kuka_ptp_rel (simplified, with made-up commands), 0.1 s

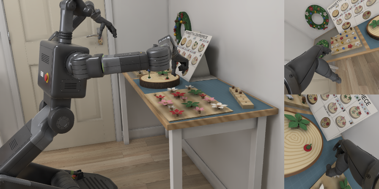R joints 106 37 -88 88 67 -66 40, 650 -151 75, 2 -5 -100, 97 25 1, 36, tips 15 12 112, 15 82 113, 6 44 74, -10 41 66, -22 39 59. L joints 117 73 -62 102 85 -98 28, 477 395 265, 0 0 -100, -100 0 0, 96, tips 15 12 123, 21 -106 124, 4 -106 125, -13 -107 122, -28 -104 102. Torso joints 158. Base. Camera -377 -1479 501, 48 82 -30, 85 -52 -5

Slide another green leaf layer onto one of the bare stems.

R: PTP_REL {A1 -0.59, A2 2.95, A3 0.26, A4 1.22, A5 -0.73, A6 -0.16, A7 0.92}
R: GRIP(36.4)
